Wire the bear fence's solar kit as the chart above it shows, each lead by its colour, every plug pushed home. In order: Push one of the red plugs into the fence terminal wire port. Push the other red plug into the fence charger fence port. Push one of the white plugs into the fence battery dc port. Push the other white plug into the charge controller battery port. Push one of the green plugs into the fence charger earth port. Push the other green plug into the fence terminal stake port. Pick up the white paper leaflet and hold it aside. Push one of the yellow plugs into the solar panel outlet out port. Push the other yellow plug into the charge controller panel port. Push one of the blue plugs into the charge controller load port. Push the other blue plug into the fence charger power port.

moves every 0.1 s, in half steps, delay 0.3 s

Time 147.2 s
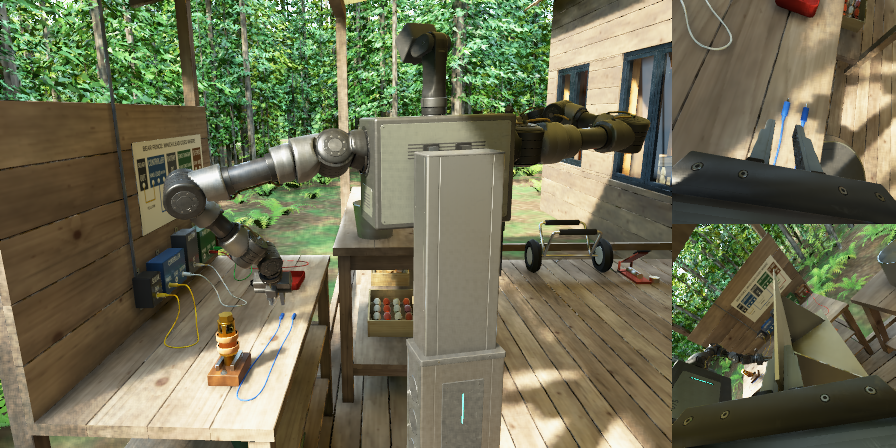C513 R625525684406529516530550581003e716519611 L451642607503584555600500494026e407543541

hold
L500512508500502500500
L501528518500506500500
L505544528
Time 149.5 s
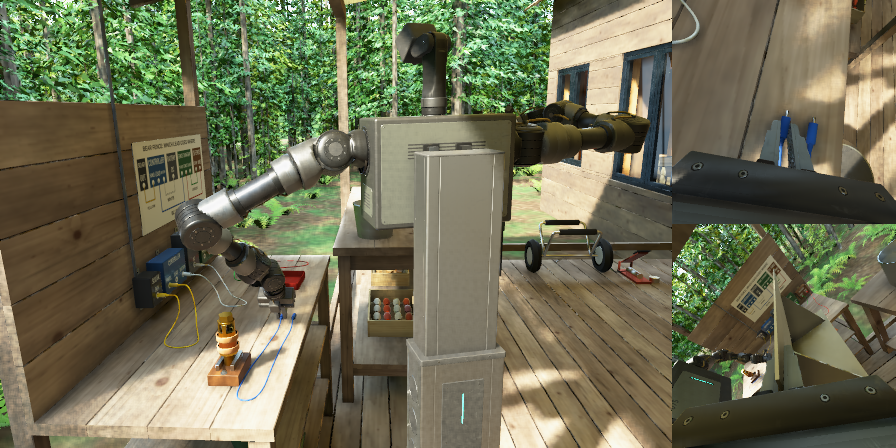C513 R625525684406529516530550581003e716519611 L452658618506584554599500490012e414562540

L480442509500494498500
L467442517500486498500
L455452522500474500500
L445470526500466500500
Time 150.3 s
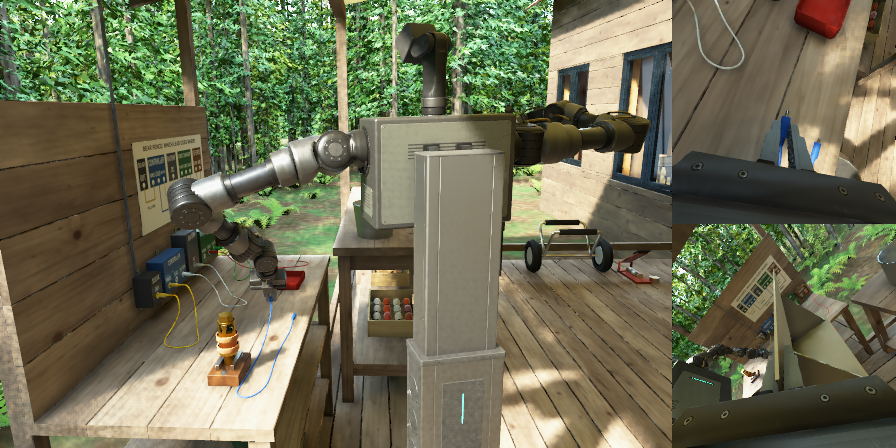C513 R625525684406529516530550581003e716519611 L442644622496584554600499508012e408549544

L433486531500462500500
L431486531500462500500
L433488531500460500500
L433486529500460502500
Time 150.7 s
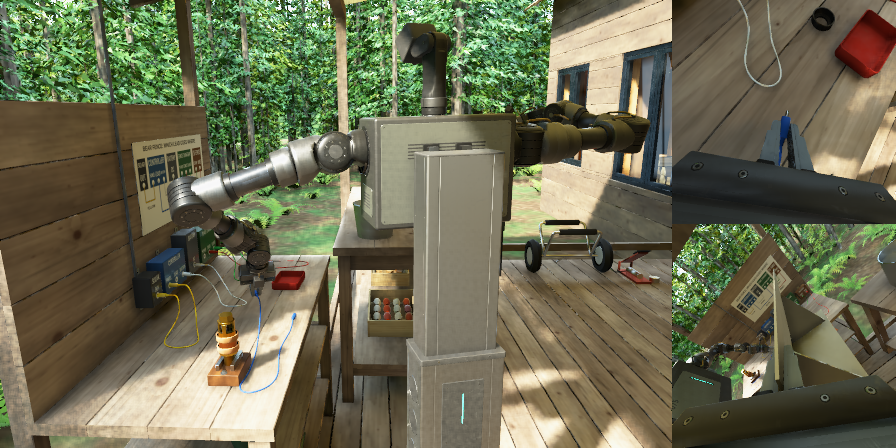C513 R625525684406529516530550581003e716519611 L428641629482584551594499535012e408548547

L433486529500460502500
L433486529500462500500
L433486529500462500500
L433486527500462500500
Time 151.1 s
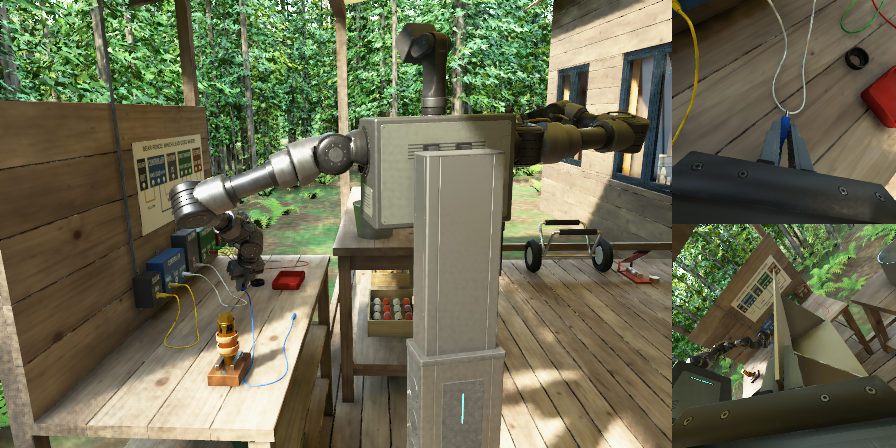C513 R625525684406529516530550581003e716519611 L415639635468584544581500558012e408551551

L435486527500460500500
L433486529500460502500
L429486531498462502500
L425488531498462502500
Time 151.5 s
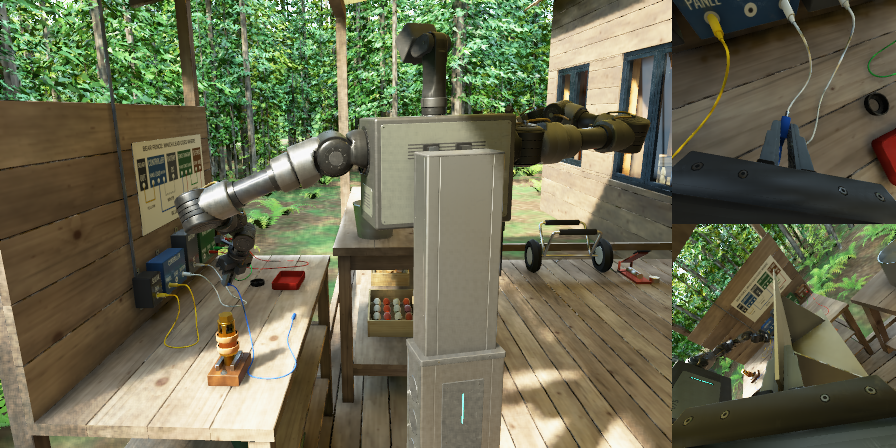C513 R625525684406529516530550581003e716519611 L401636640458584535563499577012e410557557

L423488531500460500500
L431494525500462500500
L439498518500464502500
L454502510500468502500
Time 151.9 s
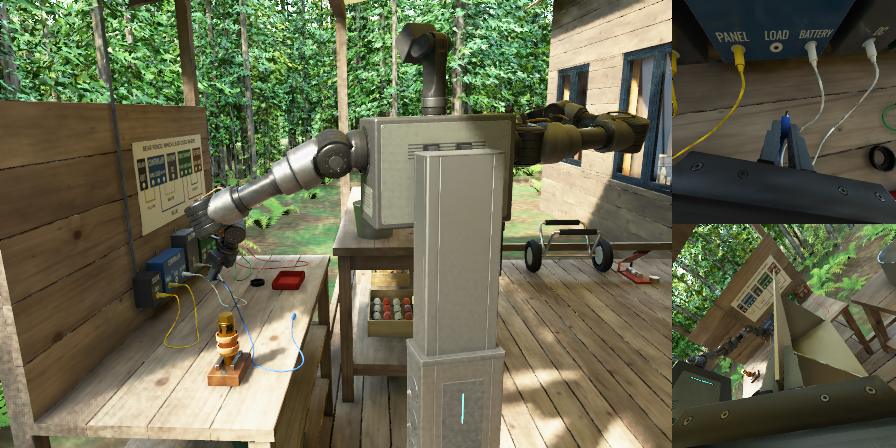C513 R625525684406529516530550581003e716519611 L387633646451584522540500592012e413563568

L466504505500474502500
L476506501500480500500
L482506499500486500500
L488504500500492500500
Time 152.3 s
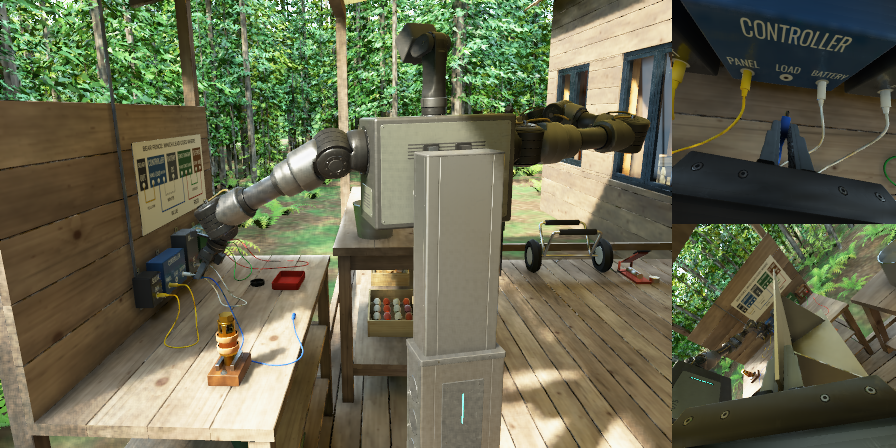C513 R625525684406529516530550581003e716519611 L376633650447584509517500598012e416565579

L494502500500496502500
hold
L500500498
hold
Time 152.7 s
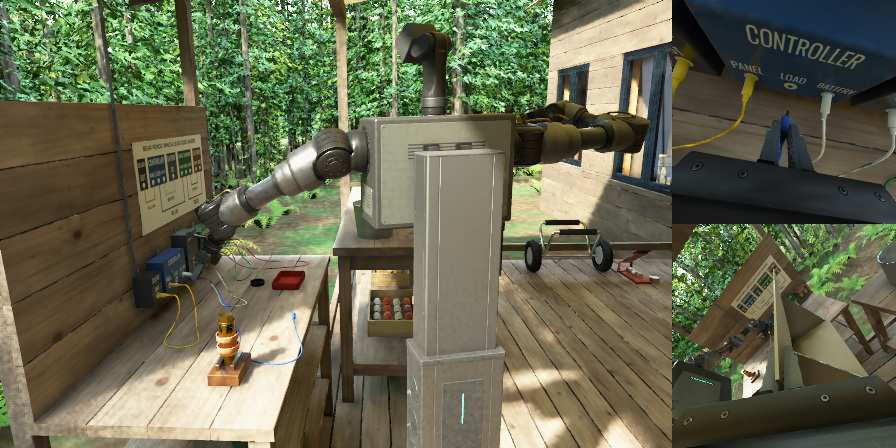C513 R625525684406529516530550581003e716519611 L373634650446584505509500600012e418566583

L498500498
L486502499
L472504501
L464502501
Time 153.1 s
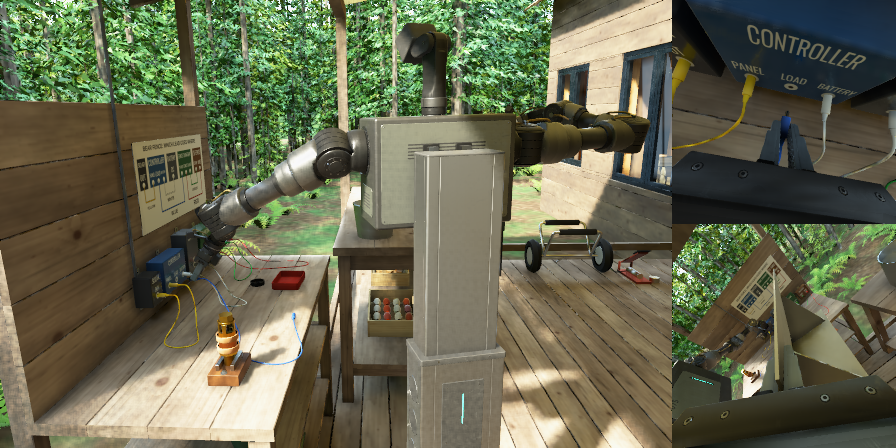C513 R625525684406529516530550581003e716519611 L373634650446584504508500600012e418566583

L466500501
L472500501
L478500501
L482498503
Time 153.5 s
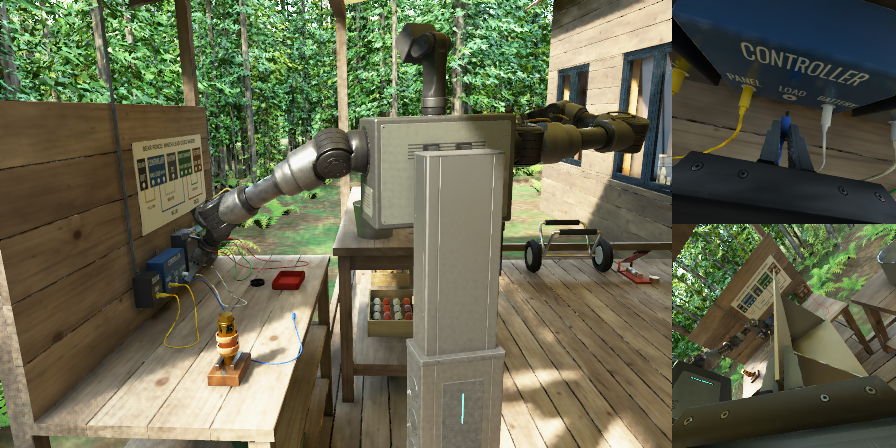C513 R625525684406529516530550581003e716519611 L368635650446584504508500600012e417565584

L482500501
L478500503
L472500503
L468500503502500500500
